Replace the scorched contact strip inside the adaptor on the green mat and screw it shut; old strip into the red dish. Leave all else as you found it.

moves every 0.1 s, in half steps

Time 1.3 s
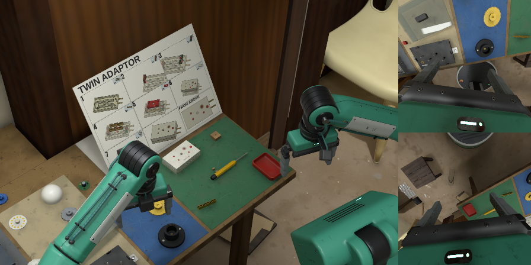C548 R575819507500600500406500466110e658803517 L476836479500600499594500534110e425819413

R501498498 L501498498
B503500506
B511500520
R500500500 B518499533
B520499536
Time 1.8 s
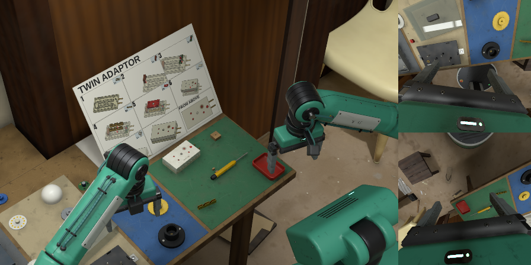C548 R567819510500600500408500461110e650803525 L470836477500600499592500539110e423819408

B514500526
hold
hold
hold
hold
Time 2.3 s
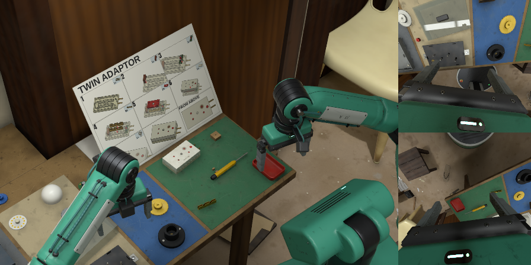C548 R561819512500600500410500457110e642803531 L464836474500600499590500543110e420819404

hold
hold
hold
hold
hold
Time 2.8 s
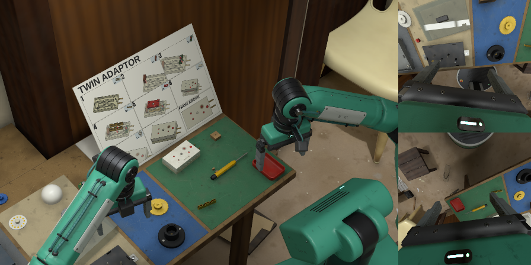C548 R560819513500600500410500457110e642803532 L464836475500600499590500543110e420819404

hold
R492510514500514500460e504490501
R482522529500526500460e506480499
R476528537500534500460e506470499
R475532538500538500460e501462498
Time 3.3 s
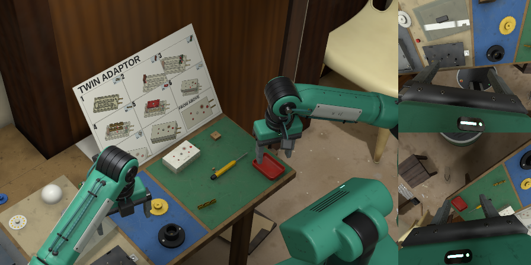C548 R556824519501600499403500476056e643799531 L464836475500600499590500543110e420819404

R473532540502538501500e504460498
R474532543502538501500e494464498
R474530543502538501500e487482501
R475532541502538501500
R473534540502538501500
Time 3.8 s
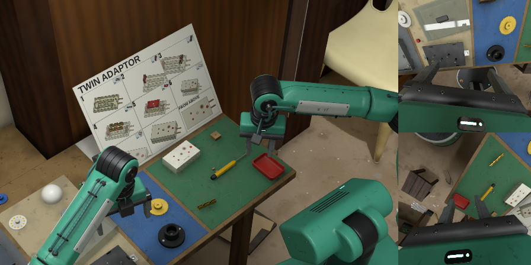C548 R548834531501600499401501512044e640793531 L464836475500600499590500543110e420819404

R473532540500538503500
R473532540502538501500
R475532541502538501500
R474532543502538501500
R473532540500538500500
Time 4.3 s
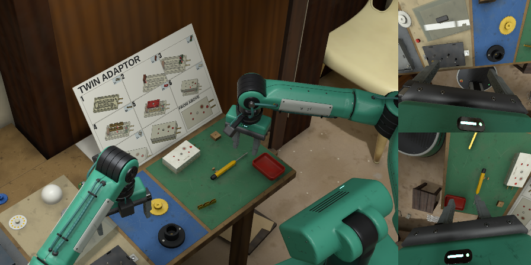C548 R540843542500600499411500546044e633797532 L464836475500600499590500543110e420819404

R473532540500538500500
R473534540502538501500
R477544538502534501500
R481552533502530501500
R488552521502518501500
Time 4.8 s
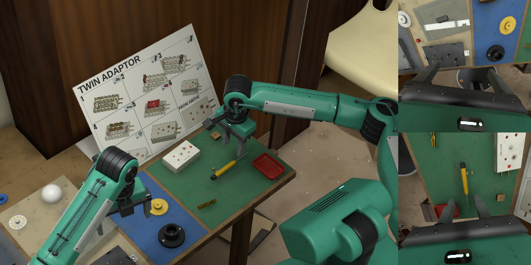C548 R533855552500600499430501572044e625802532 L464836475500600499590500543110e420819404

R497546508502508501500
R500526500
hold
R501498498
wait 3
R504496498
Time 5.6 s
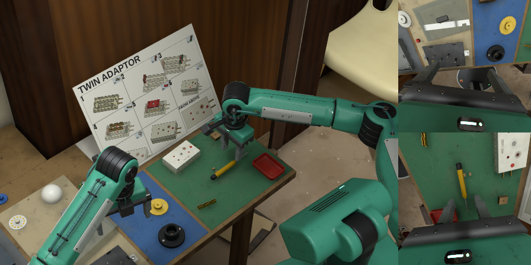C548 R533860553500600500431500573044e624805532 L464836475500600499590500543110e420819404

hold
hold
hold
R502518497
R502538497
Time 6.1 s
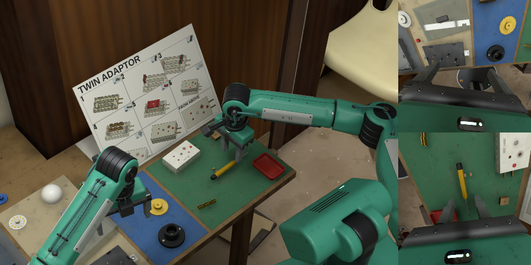C548 R533863553500600500431500573044e625806532 L464836475500600499590500543110e420819404

R502546497500502500500
R502542497
R501538498
R501532498
R501518498
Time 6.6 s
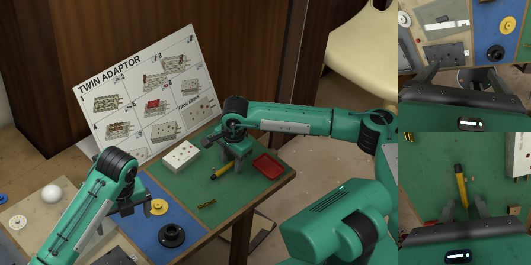C548 R533873552500600500432500573044e624812532 L464836475500600499590500543110e420819404

hold
hold
R501498498500500500460
R501498498500500500460
R501498498500500500461
hold
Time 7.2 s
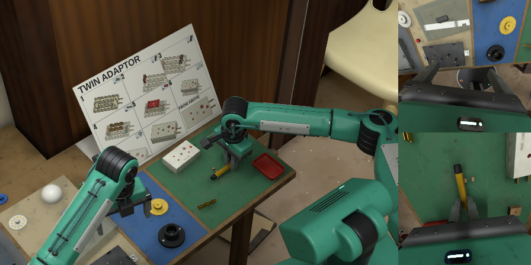C548 R533874552500600500432500573013e624812532 L464836475500600499590500543110e420819404

hold
hold
R503488500
R503476500 L503498502500500500460
R501462498 L512496521504498495460e502488514
R501452498499500502500 L524494545508494489460e504480522
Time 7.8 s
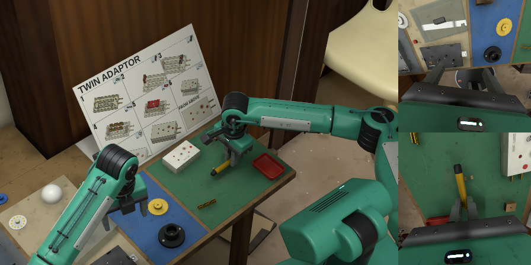C548 R533868552500600500432500573012e624810532 L465836479503600501590497544074e420818405

R493444503494500505500 L536492570512492484460e505466534
R483442507488500513500 L544492589515492479500e508460540
R472456512483500520500 L546490597516490477500e517482552
R468474514478500524500 L546488600518488476500e523506556
R466484513477500525500 L548490601518488476500
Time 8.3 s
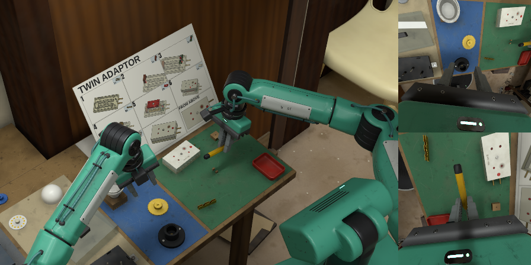C548 R526857555485598485432501573012e623808532 L476834504522596515582473550044e424813417

R463484513477500528500 L548488601518488476500
R463482513478500526500 L548488601519488474500
R465482514478500526500 L546488600519488474500e541536559
R465480511478500526500 L546488600518488476500e544534559
R466482513477500525500 L546488600518490476500e545526557
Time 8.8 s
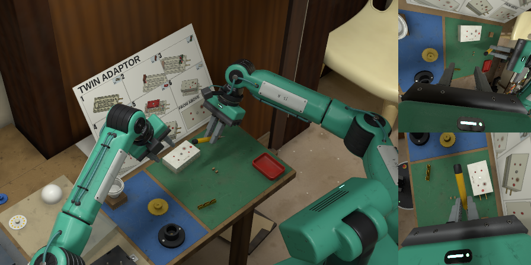C548 R516852559462586465432500573012e618814531 L488831532540586533568448552044e433819433

R465480514477500525500 L544488599518490476500e545518554
R466480513477500525500 L540488591516488477500e544518549
R470482511481500523500 L533490571515490483500
R477484508484500518500 L524492549511494488500
R486490502492500511500 L514494525507496493500
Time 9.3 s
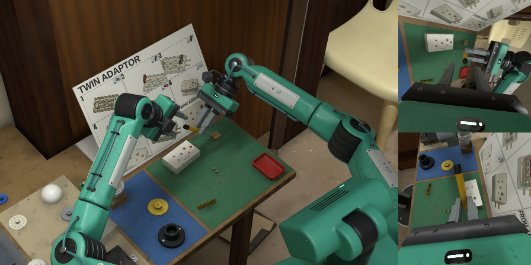C548 R508848563447569450431501573012e608817529 L496829552550574546554433550044e443823444

hold
hold
L500498497500500500500
hold
L502502501
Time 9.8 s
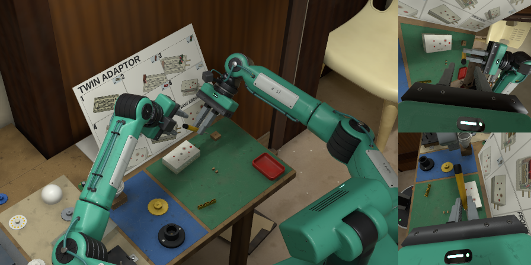C548 R508848563447568450432500573012e607818529 L496829552550573546554432550044e443823444

L511516508
L520534517
L528544526
L532546528
L531540525500500500500
